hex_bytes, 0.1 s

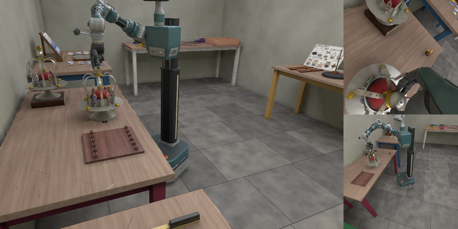R -404 283 1267, 20 93 -32, -49 38 79, 34, tips 16 22 124, 24 70 125, 6 71 125, -9 42 56, -22 42 51. Base. Camera 1308, 1 40 92, 100 -3 0

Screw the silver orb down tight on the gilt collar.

7FF7FD80A7FF7766B19087FF7D48008028438028008318007FF7F680E7FC7F380D800800800
